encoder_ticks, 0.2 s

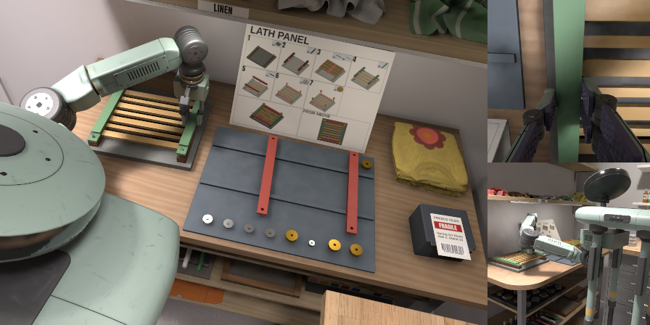R joints -52 105 74 98 73 103 123, 716 5 867, 0 0 -100, -13 99 0, 25. Torso joints 502. Base. Camera -45 -306 1682, 62 12 -77, 28 -96 8
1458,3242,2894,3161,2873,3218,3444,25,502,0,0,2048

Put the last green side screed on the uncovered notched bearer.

1457,3239,2896,3162,2876,3217,3450,15,502,0,0,2048
